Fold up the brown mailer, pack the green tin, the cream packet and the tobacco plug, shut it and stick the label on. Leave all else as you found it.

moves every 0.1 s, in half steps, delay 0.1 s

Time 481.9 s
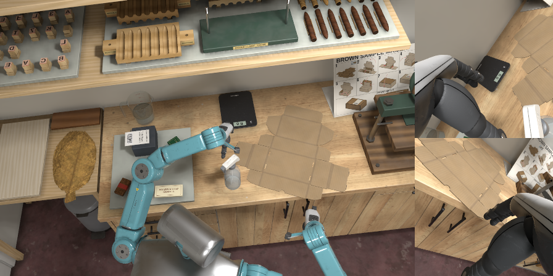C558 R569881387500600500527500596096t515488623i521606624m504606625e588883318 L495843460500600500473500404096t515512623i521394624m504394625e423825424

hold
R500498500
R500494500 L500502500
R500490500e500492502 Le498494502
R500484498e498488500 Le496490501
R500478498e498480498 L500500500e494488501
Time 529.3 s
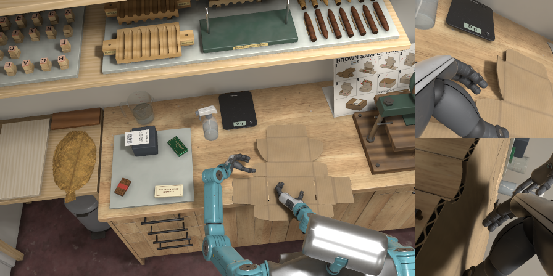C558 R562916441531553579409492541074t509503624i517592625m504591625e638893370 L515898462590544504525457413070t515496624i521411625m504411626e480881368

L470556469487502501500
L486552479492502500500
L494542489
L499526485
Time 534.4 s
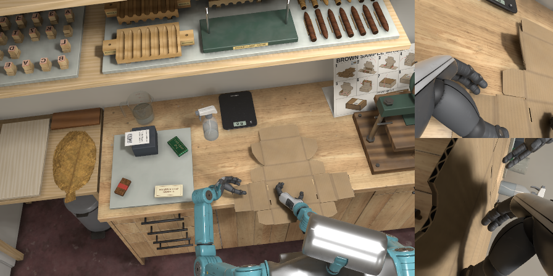C558 R562915440531554578409493540074t513502624i520591625m504591625e638893371 L507907444589545501525452416069t515495624i521411625m502412625e473887352

R504484489500494500500t502501500 L499478551500494500500
R507480477500484502500i500499500e536490506 L503492562500492500500
R509486467500474502500e554486503 L507500565500492500500m501499500
R510494463502468502500e565484502 L507504565500492500500
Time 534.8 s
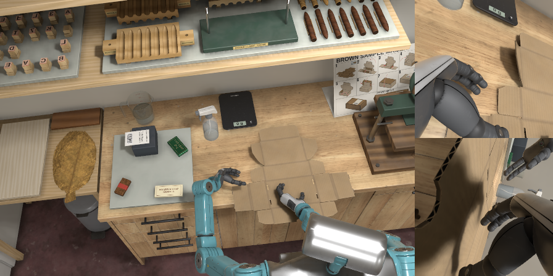C558 R563912437524555580406493533072t515503624i521590625m504591625e645891371 L507904455589544505528451417069t515495624i521411625m504411625e476883362

R511498459502466502500 L505504562500494500500
R513500460501466504500 L506504559500494500500
R512504464499470504500 L503502546502494502500
R511510470500474502500 L502502527
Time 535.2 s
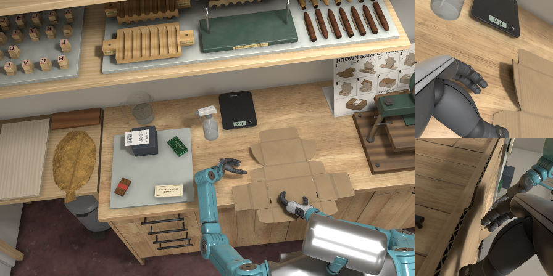C558 R564911429503554584401491509072t515503624i521590625m504591625e658887371 L508904468589544508531451419070t515495624i521411625m504411625e481878372

R506516483500484500500 L501500513
R503520495500494500500 L501500504500498500500
R500520500
R500514502
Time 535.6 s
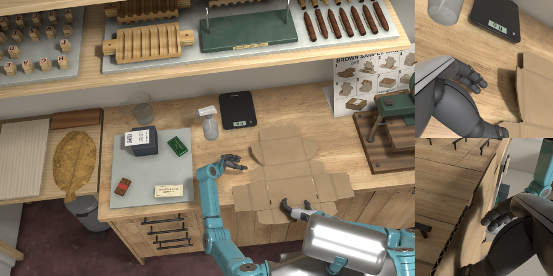C558 R565915425495554584400490500072t514503624i521590625m504591625e662886369 L509904471589545510533452419070t515495624i521411625m504411625e482877373

R500512502
R500510502
Rt503500501 L506500501
L518502502
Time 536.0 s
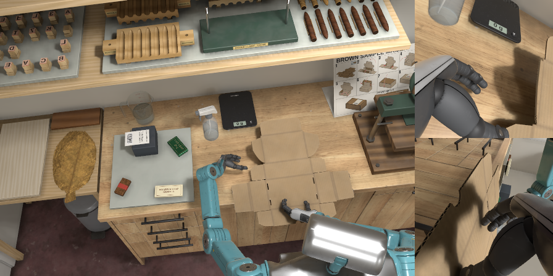C558 R565917426495554584400491500072t513503624i521590625m504591625e661887369 L509904471589545510533452419070t515495624i521411625m504411625e482877373

Rt503500501 L534502503
Rt503500500 L548502504
Rt504500500 L558504504
L563504503
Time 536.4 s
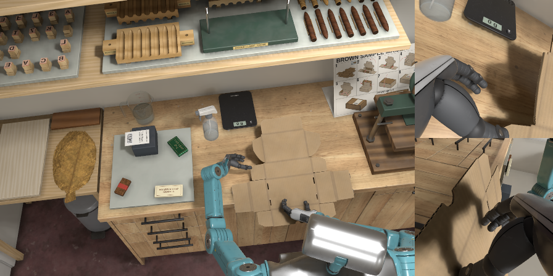C558 R565917426495554584400491500072t514503625i521590625m504591625e661887369 L517905471589545510533452419070t515495624i521411625m504411625e486879374

L563504503
L560504505
L562504505e522502505
L560502505e511498506
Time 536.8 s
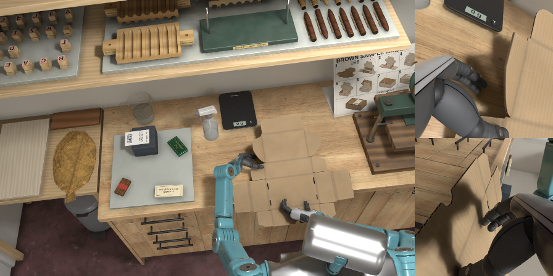C558 R565917426495554584400491500072t515503625i521590625m504591625e661887369 L530906472589545510533452419070t515495624i521411625m504411625e492880375

L553494499502500500500e508500502
L542488495504500499500e501502496
Rt504500500 L525480489504500499500e493506492
L509476486504500501500
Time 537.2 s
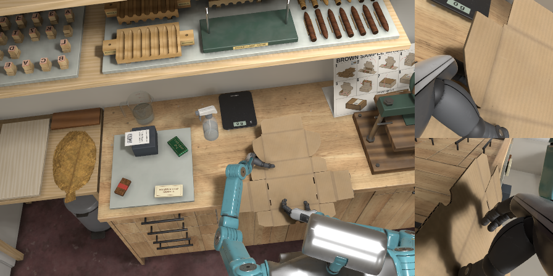C558 R565917426495554584400491500072t515504625i521590625m504591625e661887369 L540903471589544511533453418070t515495624i521411625m504411625e492881374

L502478488504500501500
L500484492
Rt503500500
hold
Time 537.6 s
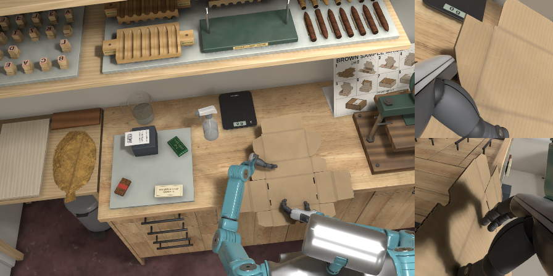C558 R565917426495554584400491500072t516503624i521590625m504591625e661887369 L541900469589545512533455417070t515495624i521411625m504411625e490882373

Rt502500500
hold
hold
R499492504500506500500t502498500i500502500m500501500
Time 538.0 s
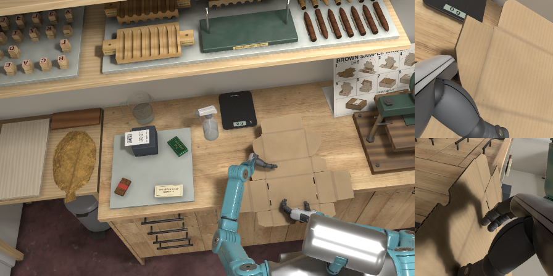C558 R565917426495554584400491500072t516503624i521590625m504591625e661887369 L541900469589544512533455417070t515495624i521411625m504411625e490882373

R498482510500512500500
R495470523500522498500i500501500
R493464535498532498500t498499500 L500500500502500500500
R489470551498538498500t498500500
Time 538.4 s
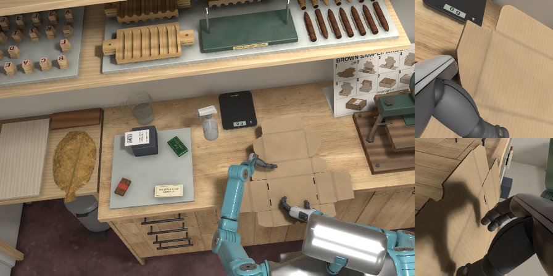C558 R565912429505554584401492512075t517502624i521592625m504591625e654889370 L541900469589544512533455417070t515495624i521411625m504411625e491882373

R489486559499536496500 L500500500
R492512545501524496500
R497534524500510498500
R498538508e495502497 L499496494504500501500
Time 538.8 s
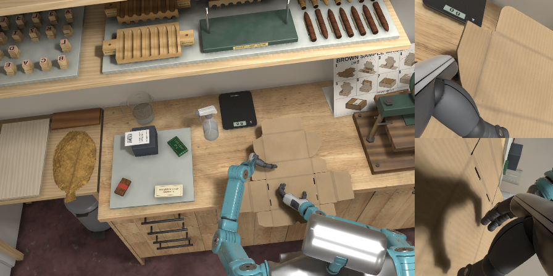C558 R564912439524555580406494532075t516501624i521592625m504591625e644891372 L540900469589545512533456417070t515495624i521411625m504411625e490882373

R500532502 L499488485510500500500
R502526502 L496480472518498502500
R502526500 L496474460524496501500i501501500
Ri503502501 L499472449530498502500i501502500
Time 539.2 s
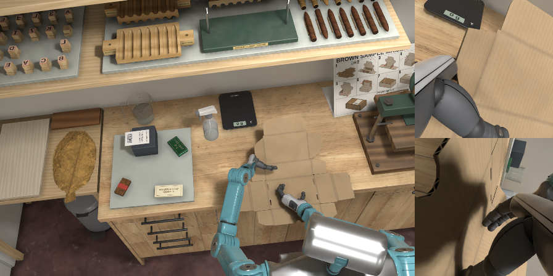C558 R563915439524554581406493533075t511501624i518591625m504591625e643892371 L540897465588544517535464414071t515495624i521409625m504411625e488886365

Rt506501501 L502474443534500503500i501503500
Rt507501501 L502482441536500504500
R503516503t508501501i504502500 L503488437536500504500
Rt509501501i505503500 L506496434534500503500i500503500
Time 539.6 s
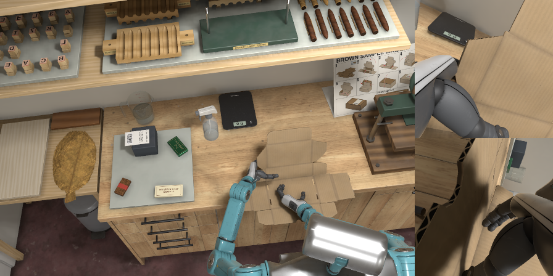C558 R563916439524554581406493532074t510502624i518590626m504591625e643892371 L540892453587541528536487408071t515495624i521410625m504410626e484894349

Rt508501501 L506504434530500502500
Rt506505501i503500500m500499500 L508512434524500501500
Rt505507501i503498500m500498500 L507518436520502502500m500503499
Rt505508501i503497501m500497500 L507528436518502502500
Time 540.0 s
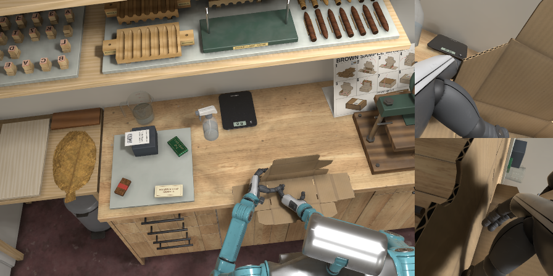C558 R563916439524554581406493533074t510502624i518591626m504591625e643892371 L542893439586536536536507407070t515495624i521412625m504408626e484897332

Ri503497501m500498500 L507536440518500502500i500499500m500505499
Rt505505500 L505542446516500501500
Rt505503500i503499500m500501500 L505544456514500501500m500505500
Rt505502500 L504536470510500500500i500499500m500505500
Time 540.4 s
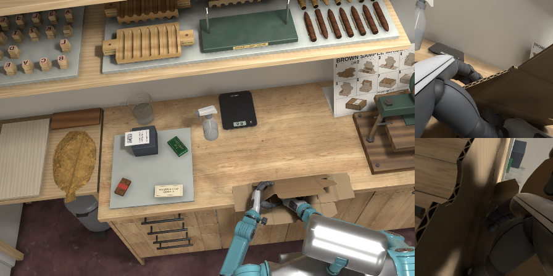C558 R563916439523554581406493532070t510505624i518590626m504589625e643892371 L543900427586532541536520409070t515495624i521412625m504408625e482897319

L502526480506502499500m499507500
Rt505501500i503500500m500501500 L502518490
Rt505500500 Lm498512499
Rm500502500 L500510498496500501500m498515499
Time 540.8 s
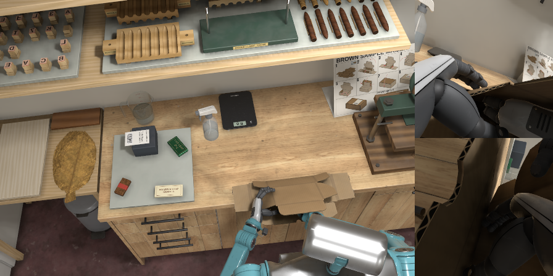C558 R563916439523553581406492532071t510504624i518590625m504590625e644892371 L543903424586529542535525410073t515495624i521411625m506403625e480896317

Rt505499501 Lm498516499
Ri503501500 Lm498518499
Lm498519499
Lm497520498
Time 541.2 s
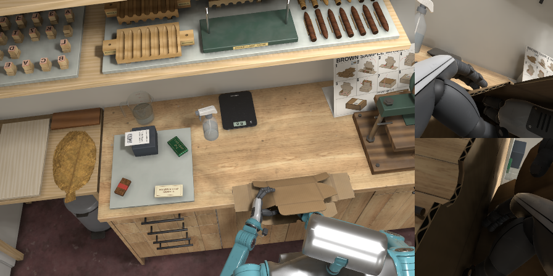C558 R563916439523553581406492532072t510504624i518590625m504591625e643892371 L543903424586530542535526410073t515496624i521411625m505404625e480896317

Lm497521498
Lm498521498
Lm498522497
Lm498522497
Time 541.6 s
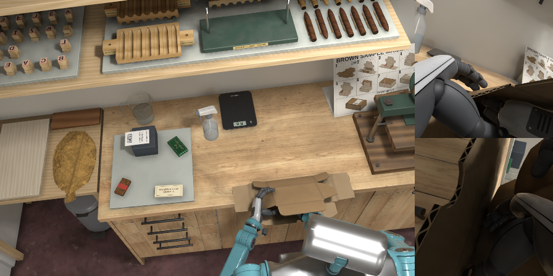C558 R563916439523553581406492532071t509504624i518590625m504591625e643892371 L543903424586529542535526410072t515496624i521411625m504406625e480896317

Lm498522497
Rt506498500 Lm499523497
hold
Lm499523496
Lm499523496
Lm499523496
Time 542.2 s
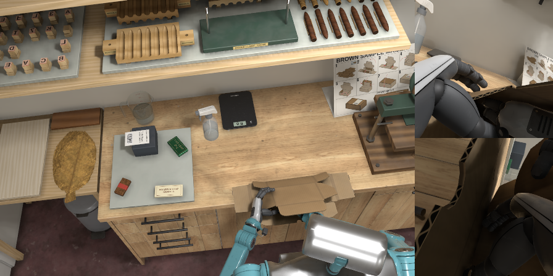C558 R563916439523553582405492531072t509504624i518590625m505591625e644892371 L543903424586529542535527410071t515496624i521411625m504409625e480896317

Lm499523496
hold
L502508500490500498500m499524495
L502498509488500499500
L500482527482500498500
L497464551476500497500
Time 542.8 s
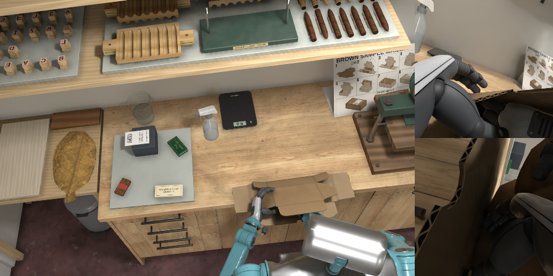C558 R563916439523553582405492531072t509504624i518590625m504591625e644892371 L543901426586531541535524409068t515496624i521411625m503415625e481897319

L494460576470500498500m500514497
R502516500 L494464595468500497500m500508498e508496608
L493476601466500497500m500503499
L493492599464500496500t498497501m500501500
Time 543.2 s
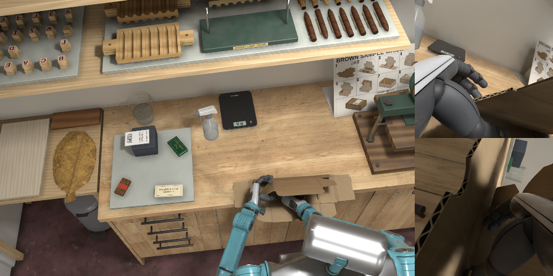C558 R564916440524553581406493533073t509504624i518592625m504592625e643892371 L541892440586536536536506407063t516497624i521411625m503427622e483896338

L493508591462500496500m500497501
L496512579462500494500m500495501
L496506556470500496500t500500499m501487503
L496506536480500498500t501501499m501487502
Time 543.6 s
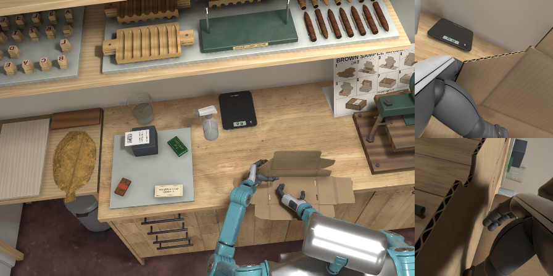C558 R563916440524553581406493533073t509503624i518592625m504592625e643892371 L540893458588542524536478409063t515495625i521411625m503421624e486890357

L498506520488500499500m501490501
Lt500501500m500495500
R503516497496500499500 L499500504
L500500502
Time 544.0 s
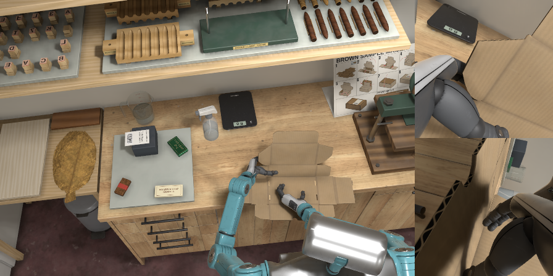C558 R563916440524553581406493533073t509504624i518592625m504592625e643892371 L540894460588543522535473410070t515496624i521411625m504411625e486889361

hold
L498502502
L489502502
L477502501
L458502503
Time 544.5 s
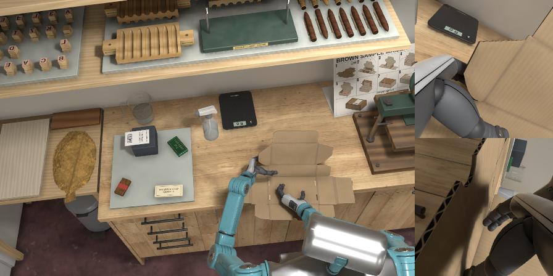C558 R563916440524554581406492533073t509504624i518592625m504592625e643892371 L539894461588543522535473410070t515496624i521411625m504411625e485889360

L440504506
L427504507
L421504506
L428512501494502499500
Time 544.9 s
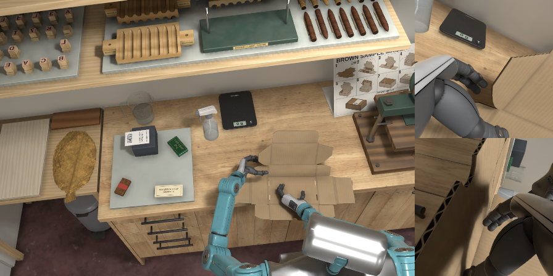C558 R563916440524553581406492533073t509504624i518592625m504592625e643892371 L526895461588543522535473410070t515496624i521411625m504411625e478886359

L437520497486504499500
L452528494476506499500
L463532492472508498500
L474538488474508499500
